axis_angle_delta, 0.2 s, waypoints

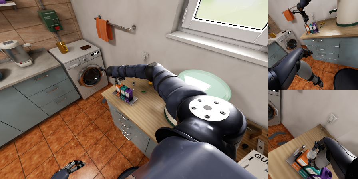R 679 -419 162, 7 2 -100, 39 -92 1, 19, tips 15 23 124, 15 71 125, 7 43 66, -10 40 59, -22 41 53. L 302 121 147, -18 -29 -94, -66 74 -10, 96, tips 15 12 123, 21 -106 124, 4 -106 125, -13 -107 122, -28 -104 102. Base. Head -44 47. Camera 108 -55 776, 49 -47 -73, -69 -72 0

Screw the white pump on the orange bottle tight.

right position: 0.0 0.0 0.0; gripper: 1.8; thumb: -1.4 0.2 0.0; index: 1.4 -0.3 0.0; middle: 0.0 0.0 0.1; ring: 0.0 0.0 0.1; little: 0.1 0.0 0.1
left position: 0.0 0.0 0.0
base: 0.0 0.0 0.0
